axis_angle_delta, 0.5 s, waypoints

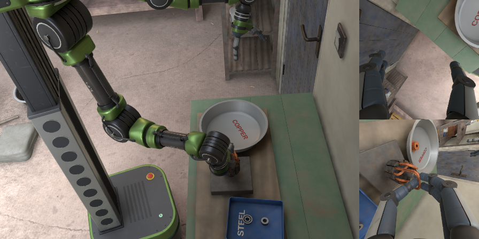R 462 -415 197, 43 65 -62, 34 52 78, 0, tips 0 -9 145, 12 8 146, -12 8 146. L 734 41 255, 27 -6 -96, -94 -25 -24, 126, tips 0 75 145, 12 -74 147, -12 -74 147. Base. Camera 225 -1173 1232, 9 68 -72, 95 -26 -14

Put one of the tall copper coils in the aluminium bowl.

right position: -0.2 -0.4 1.5; rotation: 0.88 0.05 0.48 0.2; gripper: 0.0; thumb: 0.0 1.5 -0.7; index: 0.0 -1.2 -0.5; middle: 0.0 -1.1 -0.5
left position: 0.0 -0.1 0.0
base: 0.0 0.0 0.0
